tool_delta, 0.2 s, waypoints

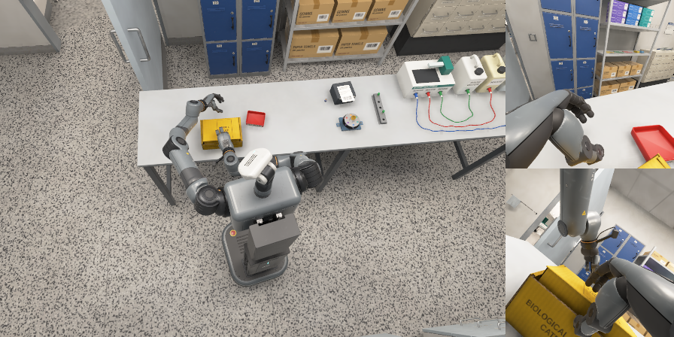R -125 1625 843, -17 79 59, -20 -62 76, 54, tips 18 8 122, 26 79 125, 6 79 125, -13 40 66. L -130 1614 1043, 63 78 2, 3 0 -100, 51, tips 17 -13 123, 27 -80 124, 6 -80 124, -13 -40 67. Base. Camera 2639, 3 93 38, 100 -3 0

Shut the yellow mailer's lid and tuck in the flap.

R500497505500500500509t501494499i500500500m500500500r500500500 L499499500500500500499t500500500i500500500m500501500r500500500 B500500500
